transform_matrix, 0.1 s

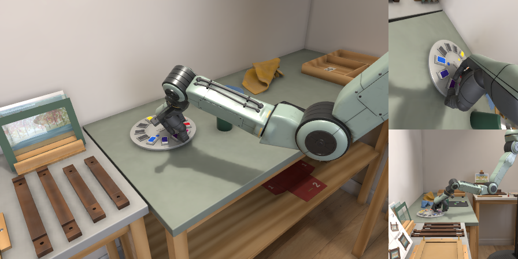R 730 54 19, -11 -26 -96, 97 -24 -4, 15, tips 23 32 129, 24 79 131, 8 53 82, -13 50 72. Base. Camera 162 601 530, 57 -63 -53, -76 -65 -5
matrix: 0.216 0.970 -0.109 0.730 0.935 -0.237 -0.265 0.054 -0.283 -0.044 -0.958 0.019; gripper: 0.015; thumb: 0.023 0.032 0.129; index: 0.024 0.079 0.131; middle: 0.008 0.053 0.082; ring: -0.013 0.050 0.072
base: 0.000 0.000 0.000

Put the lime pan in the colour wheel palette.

gripper: 0.018; thumb: 0.023 0.030 0.129; index: 0.024 0.082 0.131
